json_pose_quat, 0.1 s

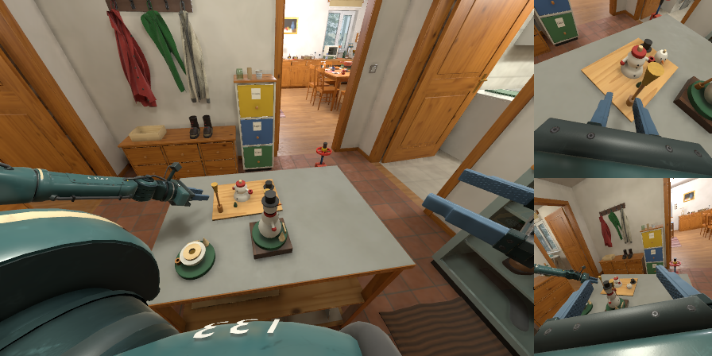R 409 -124 418, 54 84 -7, 84 -55 -2, 110. L 445 490 116, 73 -23 -64, -30 -95 0, 36. Base. Camera 106 38 596, 70 35 -62, 45 -89 0
{"right": {"position": [0.409, -0.124, 0.418], "rotation": [0.330, -0.645, -0.343, -0.597], "gripper": 0.110}, "left": {"position": [0.445, 0.490, 0.116], "rotation": [0.064, 0.896, -0.137, 0.418], "gripper": 0.036}, "base": [0.000, 0.000, 0.000]}

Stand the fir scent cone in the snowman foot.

{"right": {"position": [0.409, -0.123, 0.418]}, "left": {"position": [0.434, 0.459, 0.118], "rotation": [0.037, 0.905, -0.073, 0.418]}}
